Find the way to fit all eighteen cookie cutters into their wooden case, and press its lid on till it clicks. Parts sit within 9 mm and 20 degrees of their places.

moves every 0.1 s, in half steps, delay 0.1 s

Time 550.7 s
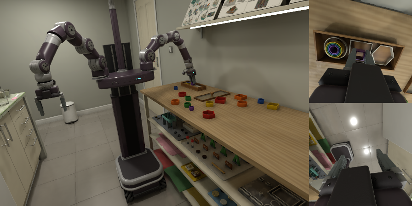C520 R363575456500600500407499462094e378476509 L585610674522597510540500408027e539499645

L500514500501500498514
L500506500500500500504
L498502499500500500500
hold
L499494502
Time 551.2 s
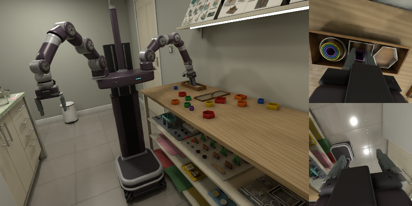C520 R363575456500600500407499462094e378476509 L585613674522597510540500408031e540500645

L499478502
L494462500500502500500
L469462498498510506500
L438472497497518510528
L415484495496524513500
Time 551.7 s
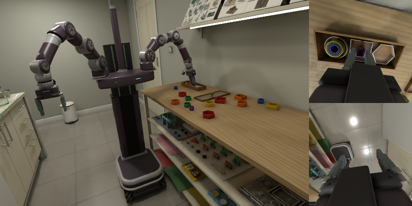C520 R363575456499600500407499462094e378476509 L581607674520598508536500407031e535494645

L405494494495528515500
L399500494494528517500
Re500502500 L397500494494528517500e470476520
L396500495496528518500
L400500497498528518500
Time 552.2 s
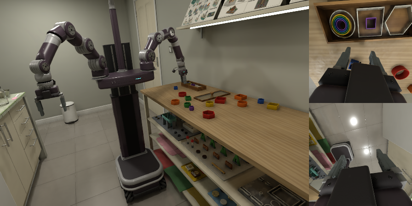C520 R363575456500600500407499462094e378476509 L554605673508600501510500401059e527487649

L417502496499522515500
L438502497499514510500
L467500498
L488500498
L498500499
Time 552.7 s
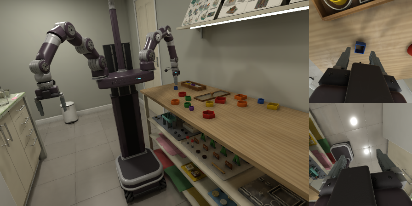C520 R362575456500600500407500462094e378476509 L540605672501600500499500400059e522485651

hold
hold
L497520501
L495540503502502501488
L496548501
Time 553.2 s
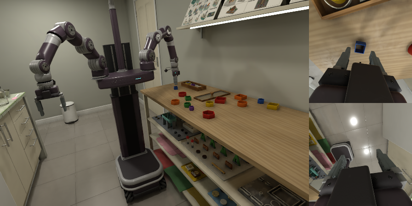C520 R362575456500600500407500462094e378476509 L540610672500600500498500400047e523488652

L499540502
L500524500
hold
hold
L498498499500500500484
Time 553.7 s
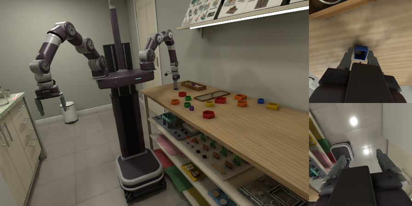C520 R363575456500600500407499462094e378476509 L540615672500600500498500400047e525493654

hold
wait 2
L500498500500500500495
hold
L502492501
L504468499500498500500
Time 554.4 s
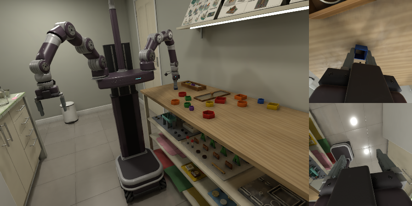C520 R362575456500600500407499462094e378476509 L540615672500600500498500400035e525492654

L515444499500492500500
L546434500500482500500
L582442501498472499500
L607464501498468499500
L617484503498466499500
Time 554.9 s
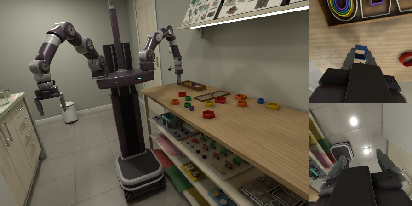C520 R362575456500600500407500462094e378476509 L555601673500600500516500401035e528486647

L619498503500466500500
L617502503501468498500
L599508501501474498500
L573514501501482498500
L540512500
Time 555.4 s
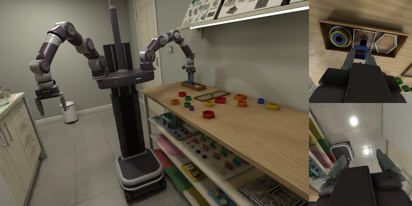C520 R363575456500600500407499462094e378476509 L581603673499600500540501408035e541498644

hold
hold
L497498501
hold
hold
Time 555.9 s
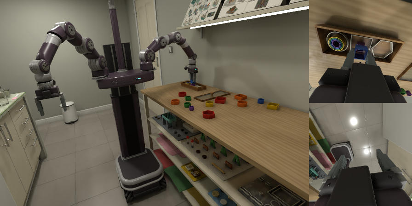C520 R363575456500600500407499462094e378476509 L583603673500600500541501409035e542499644

hold
hold
hold
L497498501
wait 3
L497506501
L496514501
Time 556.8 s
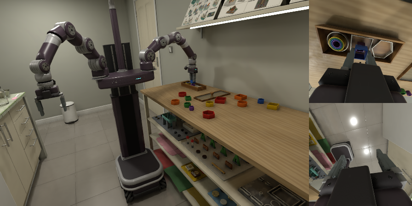C520 R363575456500600500407499462094e378476509 L583604673500600500541501409035e542499644

L496518501
L498518499
L500526500
L500534500
L500530500501498498500
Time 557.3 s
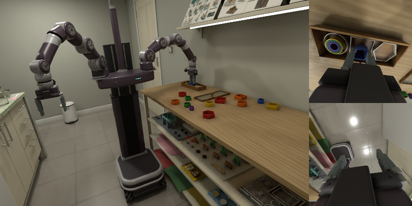C520 R363575456500600500407499462094e378476509 L583611673499600500541500409035e543504645

L500518500501498498514
L498508499500500500505
hold
hold
L500494500
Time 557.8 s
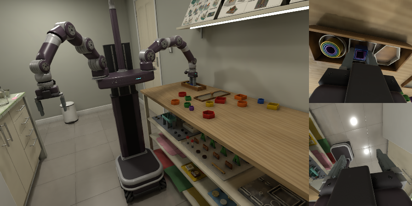C520 R363575456500600500407499462094e378476509 L583613673500600500541500409040e543506646

L500478500
L497462495
L487462468500504500500
L478472438500508500527
L472484413500510500500
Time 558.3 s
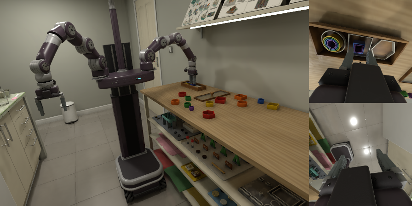C520 R363575456500600500407499462094e378476509 L581607667500600501539501408046e542498642

L469490401498512499500
L467496396497514501500
L466498398499514502500
L466500398499512502500
L466500398498512499500
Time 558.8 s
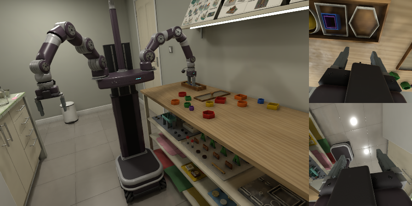C520 R363575456499600500407499462094e378476509 L573606641500600501528501404067e542488628

L466500398498514499500
L466498398497514501500
L466498398499512502500
L466500398499512502500
L466500398497514501500
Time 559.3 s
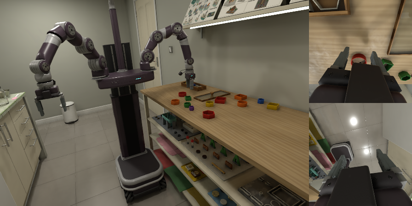C520 R363575456499600500407499462094e378476509 L564606615500600501517501401067e541483611

L468498399498514499500
L466500398498512499500
L467500401497512501500
L470500417497510501500
L479500436497508501500
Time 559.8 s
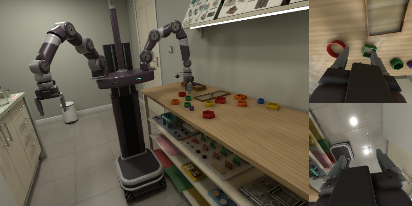C520 R363575456499600500407499462094e378476509 L556606590500600501506501400067e539481593

L488500465
hold
hold
hold
L500498500
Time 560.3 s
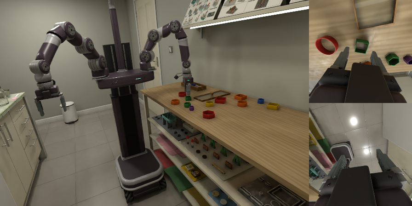C520 R362575456500600500407499462094e378476509 L555606585500600500505500400067e538481589

hold
hold
hold
hold
hold
L502520501
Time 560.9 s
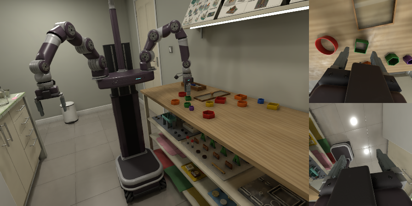C520 R362575456500600500407500462094e378476509 L555606585500600500505500400067e538481589

L504538499501502498489
L504546499
L502538501
L497522501
hold
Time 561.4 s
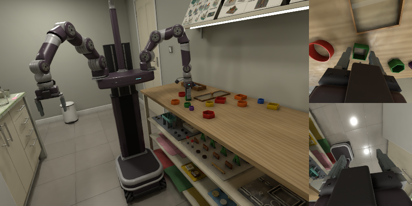C520 R363575456500600500407499462094e378476509 L556615585500600500504500400056e543490588

hold
L499498502500500500484
L499500502
hold
L499500502500500500495
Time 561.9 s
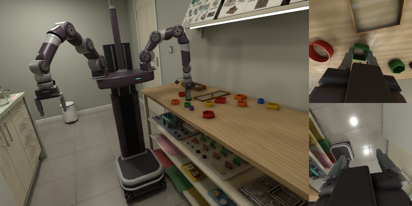C520 R362575456500600500407500462094e378476509 L556615585500600500504500400043e543490588

hold
L499498502
L499492504
L500468506500498500500
L505442516500496500500
L514434547500492500500
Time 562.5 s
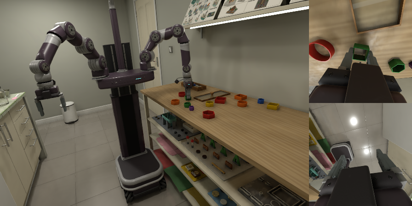C520 R363575456500600500407499462094e378476509 L556611585501600500505500400043e540484590

L523442579499488502500
L532462603499486502500
L535484612500486500500
L537496617503486499500
L535500619503486499500
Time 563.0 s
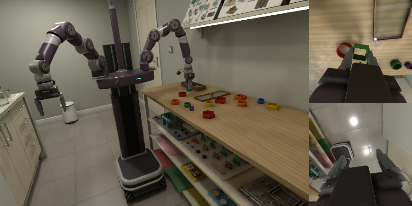C520 R362575456500600500407500462094e378476509 L563601607500600499515499401043e538479608

L535498619502486501500
L533498618502486501500
L535500619503486499500
L535500619503486499500
L535500617503486499500
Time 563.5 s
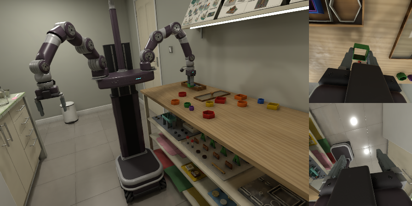C520 R363575456500600500407500462094e378476509 L572601637500600499527499404043e539484627

L535500617502486501500
L535500617502486501500
L534500614503486499500
L527508597503490499500
L520512574501492498500
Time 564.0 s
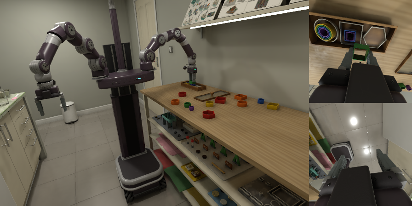C520 R363575456500600500407500462094e378476509 L581601666500600500539500408043e541495642

L512510542
hold
hold
hold
hold
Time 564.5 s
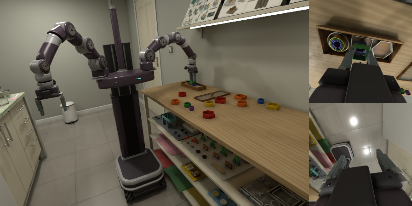C520 R363575456500600500407499462094e378476509 L583603674500600500541500409043e541499644

hold
hold
L498508499
L496516499
L496518499
L500516500
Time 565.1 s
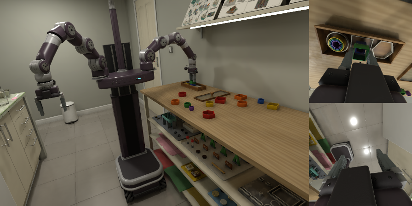C520 R363575456500600500407499462094e378476509 L583605673500600500541500409043e541501645

L501526498
L501534498
L499530497
L498520499502500501514
L500508500502500501505
